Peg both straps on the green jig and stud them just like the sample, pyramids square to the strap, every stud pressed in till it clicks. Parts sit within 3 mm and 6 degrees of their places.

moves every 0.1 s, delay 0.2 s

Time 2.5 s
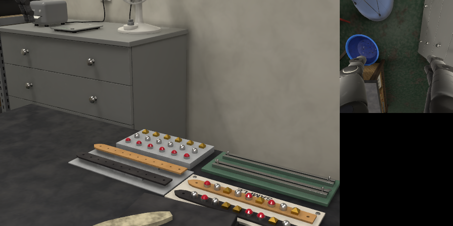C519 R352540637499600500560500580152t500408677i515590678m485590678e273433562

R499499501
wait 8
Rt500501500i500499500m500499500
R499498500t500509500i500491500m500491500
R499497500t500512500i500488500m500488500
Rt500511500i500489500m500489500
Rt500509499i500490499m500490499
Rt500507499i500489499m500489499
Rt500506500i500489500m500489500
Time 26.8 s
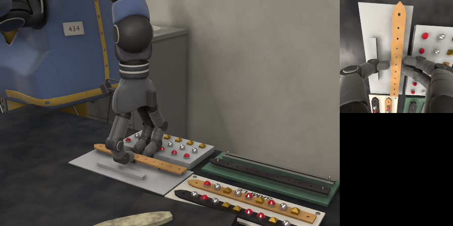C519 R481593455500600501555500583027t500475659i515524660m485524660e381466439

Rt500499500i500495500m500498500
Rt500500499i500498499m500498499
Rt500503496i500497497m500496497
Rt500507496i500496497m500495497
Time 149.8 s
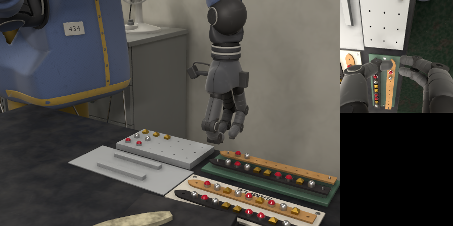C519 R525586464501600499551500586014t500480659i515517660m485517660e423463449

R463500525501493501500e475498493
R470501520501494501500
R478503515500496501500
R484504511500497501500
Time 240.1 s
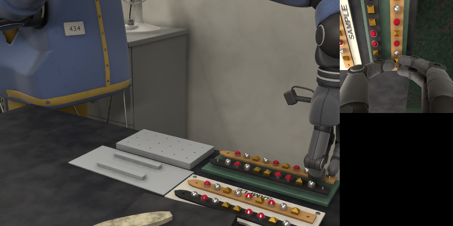C519 R571591429500600501559500581004t500486659i515513661m485512660e469482470

Rt500502497i500497497
Ri500497499
Rt500503499i500496499m500500499
hold
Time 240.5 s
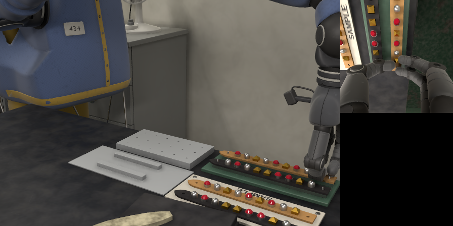C519 R571591429500600501559500581003t500486659i515513660m485509660e469482470

hold
Rt500502499i500497498
Rt500501499i500499499
Rt500499500i500501500m500501500
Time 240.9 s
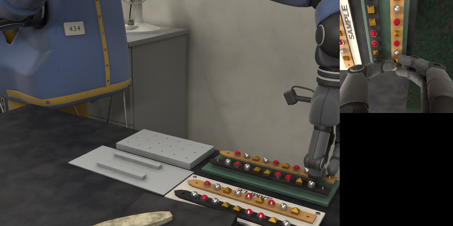C519 R571591429500600501559500581002t500486659i515513661m485509659e469482470

Rt500497500i500502500m500503500
Rt500496500i500504500m500504500
Rt500496500m500506501
Rm500505501
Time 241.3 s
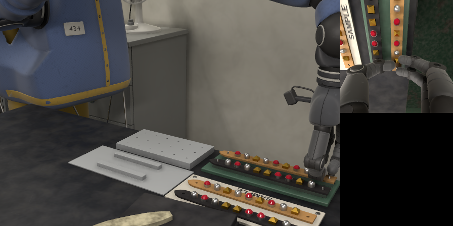C519 R571591429500600501559500581004t500486659i515514661m485510659e469482470

hold
hold
Ri500500499
Rm500501500
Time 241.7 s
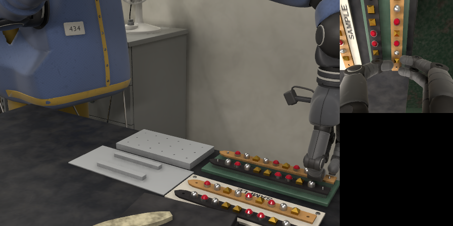C519 R571591429500600501559500581012t500482659i515517661m485516660e469482470

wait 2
R499493502
R500488503
R501489508
R501495513
R500501510
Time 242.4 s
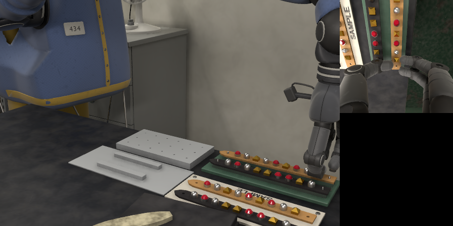C519 R571588429500600501559500581013t500482659i515517660m485517660e469481470

R499507505e503505501
R497514499
R496516496
R496515497
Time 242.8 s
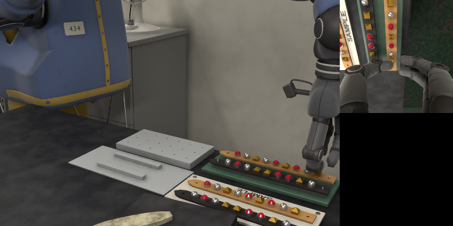C519 R572589432500600500559500581013t500482658i515517660m485517660e468480470

Rt500495506
Rt500492509
Rt500490511
R500507502t500489512
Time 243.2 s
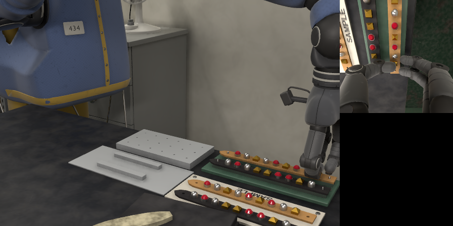C519 R570591431500600500559500581007t500488651i515517660m485517660e468481469

R503497506t500487513
R505487509t500486513
R503489505t500487510
R500494498t500492506
R498497493t500500499
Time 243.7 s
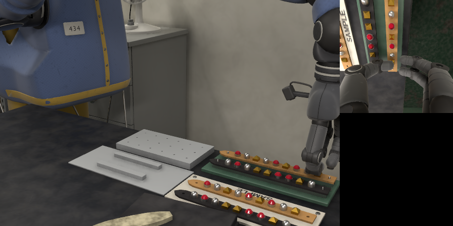C519 R572589433500600500559500581015t500480660i515517660m485517660e469480471

R498498491t500507495
R498502494t500508493
R499505499
R500505501t500503498
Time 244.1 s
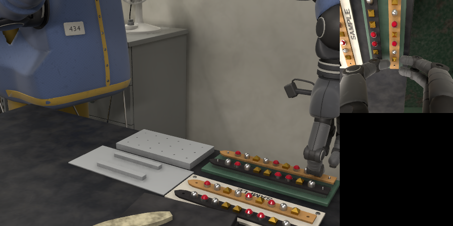C519 R572588429500600501559500581019t500475663i515517660m485517660e469480471

R500504502
hold
R499500501
hold
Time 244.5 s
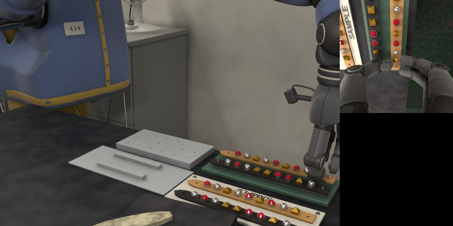C519 R571590429500600501559500581014t500481659i515517660m485517660e469482470

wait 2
R499499501
R499499500t500504500i500496500m500496500
Ri500495500m500495500
Rt500504500
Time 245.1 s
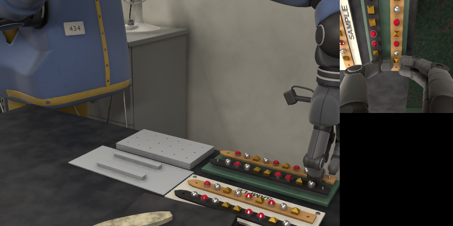C519 R571591429500600500559500581013t500482659i515517660m485517660e469482470

Rt500504500i500495500m500495500
Rt500504500i500499500m500495500
Rt500499500i500500499m500495500
Rt500500499i500498499m500500499
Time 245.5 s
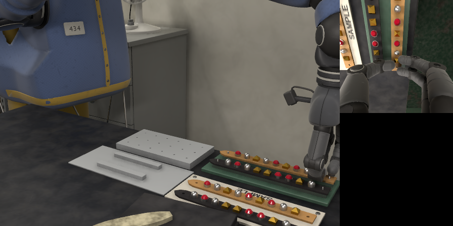C519 R571591429500600501559500581004t500486659i515513661m485511660e469482470

Rt500501498i500496498m500500499
hold
R499497501t500503499
R499495501
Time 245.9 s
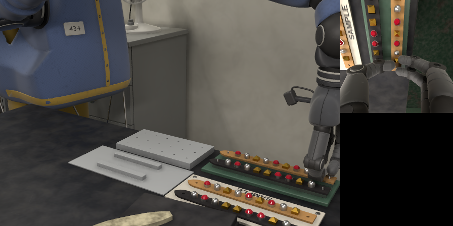C519 R571591429500600501559500581003t500486659i515513660m485509659e469482470

hold
hold
hold
R500500501
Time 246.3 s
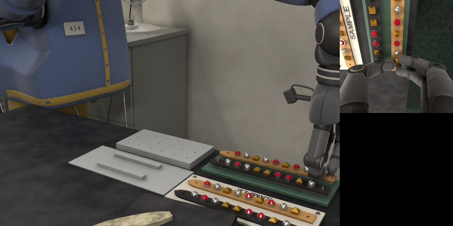C519 R571590429500600501559500581002t500486659i515513661m485509659e469481470

R500502501t500502499i500497499
Rt500501500i500499500
Rt500499500i500501500m500501500
Rt500497500i500502500m500503500
Rt500496500i500504500m500504500
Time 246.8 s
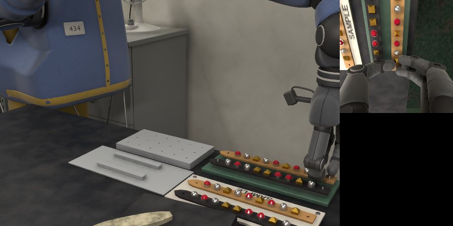C519 R571591428500600501559500581002t500486659i515514661m485509659e469482470

Rt500496500m500506501
Rt500497500
Rt500497500
Rm500502500
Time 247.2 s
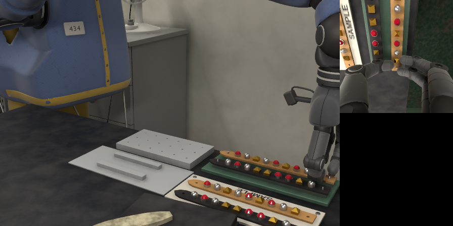C519 R571591428500600501559500581010t500483659i515517661m485514659e469482470

Rt500498500
R499498501t500498500
R499495502
R499491502
R499490503t500501500i500500499
R498491505
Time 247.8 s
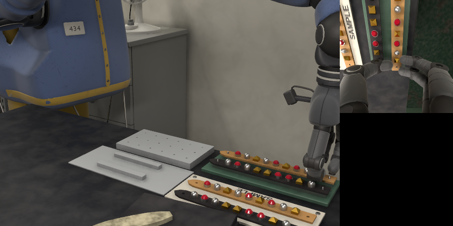C519 R571590429500600501559500581014t500480658i515517661m485516660e469481470

R494494511
R491496517m500501500
R491498516
R494499511500500500500
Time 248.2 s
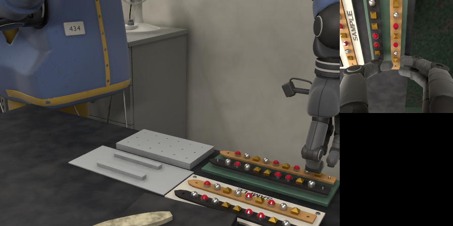C519 R570587431500600500559500581013t500481658i515517660m485516660e467478469

R497503506
R498507501e503505501
R496513497
R495515495
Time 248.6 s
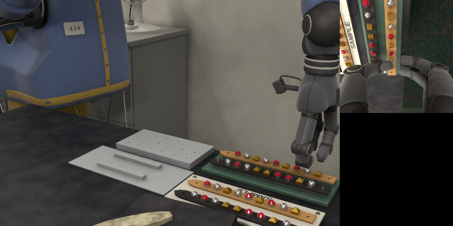C519 R567587435500600500559500581014t500481658i515517660m485517660e462477466

R496513496
R498510499t500495506
Rt500493508
Rt500491509
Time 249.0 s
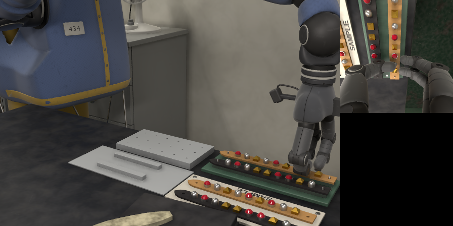C519 R566591434500600500559500581008t500487652i515517660m485517660e462478465

R500506501t500490510
R502496505t500488511
R504486508t500487512
R500484507t500487511
R495484503t500487506i500504500m500504500
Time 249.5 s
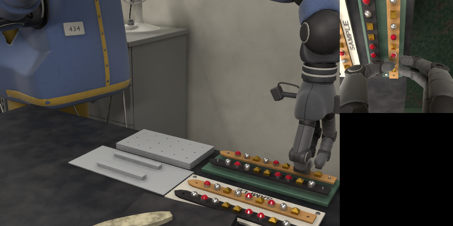C519 R567589435500600500559500581012t500483657i515517660m485517660e462478466

R491484501t500490497i500513500m500513500
R488484502500499500500t500489498i500520506m500521506
R482478502500498500500t500492499i500517506
R477472501500498500500
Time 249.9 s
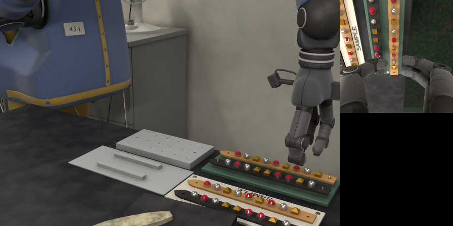C519 R564583435500600500559500581034t500468663i515524660m485524660e459473465

R478474501500498501500
R484480501500498501500e490487500
R490486501
R492489501
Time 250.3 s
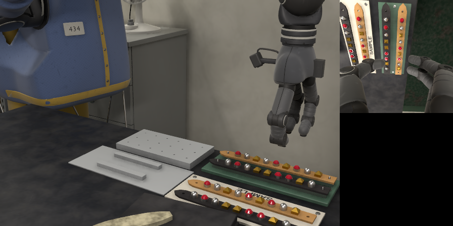C519 R555573435500600500556500583055t500461664i515538666m485538666e450465462

R495493501
R497495501500499500500
hold
hold
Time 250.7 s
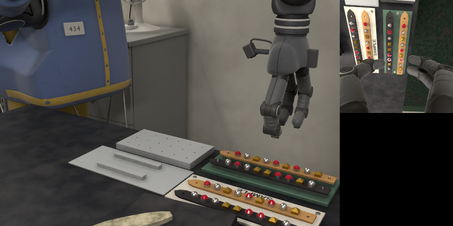C519 R552569435500600500555500583055t500461664i515538666m485538666e446461462

hold
hold
hold
hold
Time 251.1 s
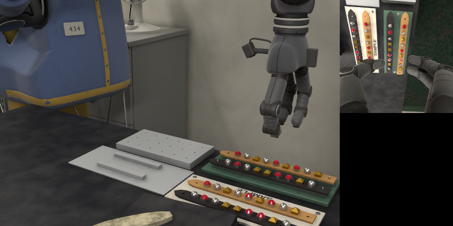C519 R552569435500600500555500584055t500461664i515538666m485538666e446461462

hold
hold
hold
hold
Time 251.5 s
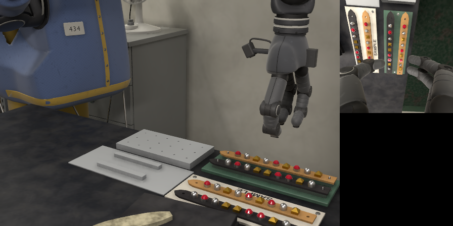C519 R552569435500600500555500584055t500461664i515538666m485538666e446461462

done
